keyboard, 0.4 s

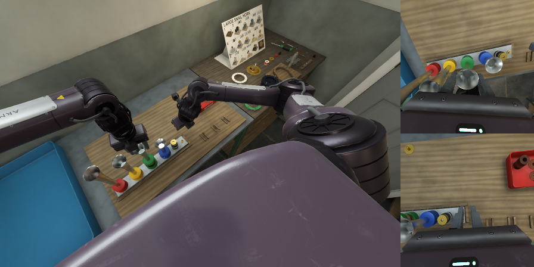R -87 613 402, -25 93 28, 75 0 66, 16. L -238 543 241, 0 100 0, 91 0 41, 49. Camera 755, 0 87 50, 100 0 0

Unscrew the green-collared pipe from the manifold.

L> a20 r9 w22 x10
